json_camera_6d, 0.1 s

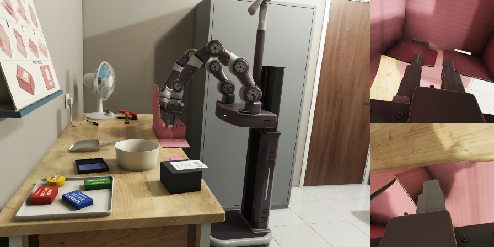R -176 -16 1853, -23 93 -29, -22 24 95, 0. L -80 14 1600, -18 97 17, 95 13 27, 30. Base. Camera 1281, 6 -98 -20
{"right": {"position": [-0.176, -0.016, 1.853], "rotation": [-0.947, -0.283, -0.150, -0.221, 0.240, 0.945], "gripper": 0.000}, "left": {"position": [-0.080, 0.014, 1.600], "rotation": [-0.237, -0.216, 0.947, 0.954, 0.131, 0.269], "gripper": 0.030}, "base": [0.000, 0.000, 0.000]}

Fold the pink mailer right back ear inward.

{"right": {"position": [-0.154, -0.008, 1.822], "rotation": [-0.937, -0.280, -0.209, -0.231, 0.047, 0.972], "gripper": 0.000}, "left": {"position": [-0.080, 0.021, 1.601], "rotation": [-0.237, -0.213, 0.948, 0.956, 0.121, 0.267], "gripper": 0.032}, "base": [0.000, 0.000, 0.000]}
